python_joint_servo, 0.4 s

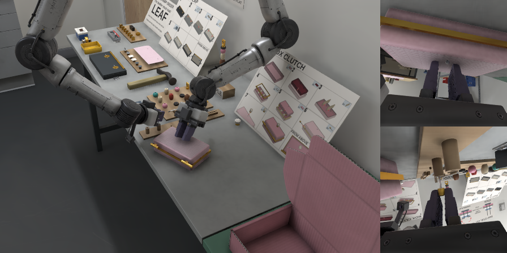R joints -13 36 -57 92 88 -47 -112, 62 -85 73, -36 79 -50, -91 -42 -1, 9. L joints 21 20 -98 92 -2 -40 37, 208 -60 70, 22 -53 -82, 92 39 -1, 20. Torso joints 648. Base. Camera 1148 -534 871, -72 38 -59, 47 89 1
right.servo_j([-0.220, 0.621, -0.990, 1.601, 1.540, -0.821, -1.949])
right.gripper.move(0.009)
left.servo_j([0.365, 0.341, -1.706, 1.609, -0.032, -0.701, 0.640])
left.gripper.move(0.020)
torso.move(0.648)
base.move(0.000, 0.000, 0.000)

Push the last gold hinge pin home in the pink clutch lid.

right.servo_j([-0.217, 0.685, -1.011, 1.756, 1.432, -0.825, -1.794])
right.gripper.move(0.000)
left.servo_j([0.361, 0.337, -1.705, 1.587, -0.034, -0.693, 0.644])
